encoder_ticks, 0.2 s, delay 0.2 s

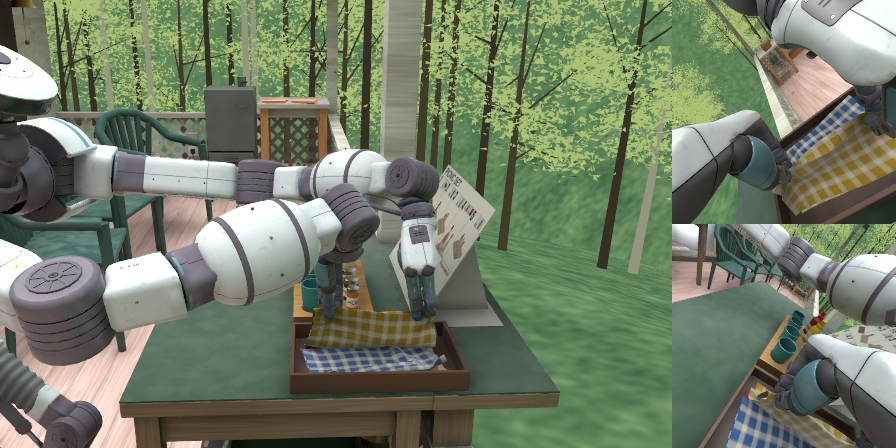R joints 120 22 -75 71 114 -81 -60, 809 53 107, -2 1 -100, -32 95 2, 0, tips 20 47 154, 30 63 155, 5 59 154. L joints 118 25 -67 58 93 -72 -45, 977 96 107, 10 5 -99, -32 95 2, 0, tips 19 -51 154, 27 -67 156, 6 -64 154. Torso joints 287. Base. Camera 1104 -1004 633, -24 92 -31, 97 26 1
3411,2293,1192,2860,3342,1127,1369,0,20,47,154,30,63,155,5,59,154,3389,2331,1288,2703,3109,1230,1535,0,19,-51,154,27,-67,156,6,-64,154,287,0,0,2048

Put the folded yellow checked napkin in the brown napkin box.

3397,2310,1197,2854,3337,1119,1344,0,25,82,140,28,41,145,7,50,149,3386,2304,1281,2672,3107,1239,1529,0,25,-83,140,29,-42,145,6,-54,149,287,0,0,2048
